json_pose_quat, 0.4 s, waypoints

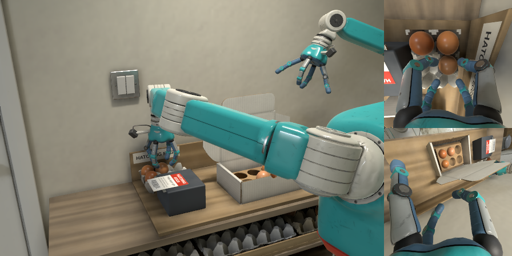R 489 -131 1169, 6 49 -87, 91 33 25, 126, tips 0 -90 114, 20 0 123, 0 92 112, -20 0 123. L 631 316 952, 4 0 -100, 79 61 3, 52, tips 0 33 123, 32 0 123, 0 -32 123, -32 0 123. Camera -304 722 1387, 83 -46 -31, -49 -87 -3
{"right": {"position": [0.489, -0.131, 1.169], "rotation": [0.113, -0.532, -0.807, -0.231], "gripper": 0.126, "thumb": [0.000, -0.090, 0.114], "index": [0.020, 0.000, 0.123], "middle": [0.000, 0.092, 0.112], "ring": [-0.020, 0.000, 0.123]}, "left": {"position": [0.631, 0.316, 0.952], "rotation": [0.021, 0.444, 0.896, 0.009], "gripper": 0.052, "thumb": [0.000, 0.033, 0.123], "index": [0.032, 0.000, 0.123], "middle": [0.000, -0.032, 0.123], "ring": [-0.032, 0.000, 0.123]}}

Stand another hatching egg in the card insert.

{"right": {"thumb": [0.000, -0.091, 0.114]}, "left": {"position": [0.632, 0.316, 0.931], "rotation": [0.021, 0.443, 0.896, 0.009], "thumb": [0.000, 0.032, 0.123], "middle": [0.000, -0.033, 0.124]}}
